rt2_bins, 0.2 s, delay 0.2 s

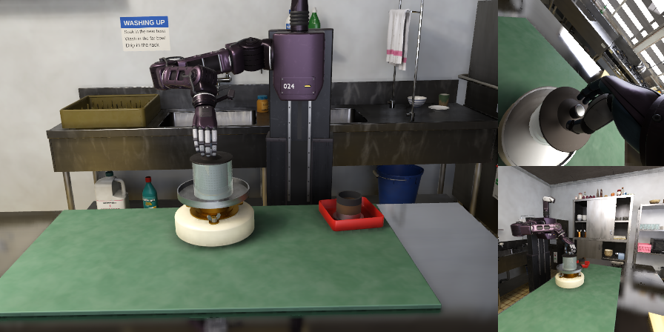R 518 -215 250, -2 -1 -100, 97 25 -2, 42, tips 13 12 105, 18 67 106, 3 67 105, -11 67 102, -23 69 92. Base. Camera 1669 64 601, -94 -14 -32, -14 99 -2

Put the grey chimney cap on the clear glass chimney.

0 119 118 148 128 128 135 0 128 119 126 128 135 127 128 138 128 128 134 128 128 134 125 128 128 128
